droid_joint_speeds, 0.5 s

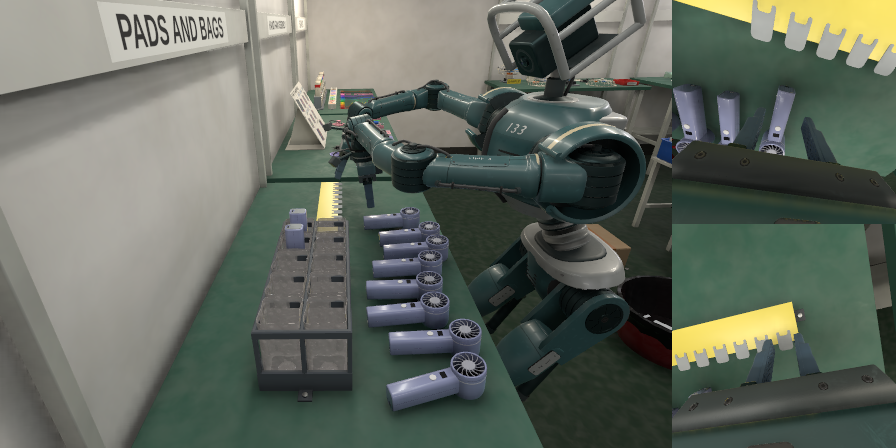R joints 104 71 -108 104 82 -68 36, 501 -372 899, 34 0 -94, 0 -100 0, 28. L joints 87 -16 -85 60 92 -96 77, 410 -158 895, -14 0 -99, 1 -100 0, 52. Torso joints 321. Base. Camera 484 903 1351, 2 -89 -45, -100 -1 -2

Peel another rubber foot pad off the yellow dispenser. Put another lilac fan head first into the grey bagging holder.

[-0.03, 0.00, -0.02, 0.00, -0.02, 0.04, 0.01, 0.74, -0.07, 0.00, -0.04, -0.02, -0.04, 0.04, -0.02, 0.53, -0.001, 0.000, 0.000, 0.000]
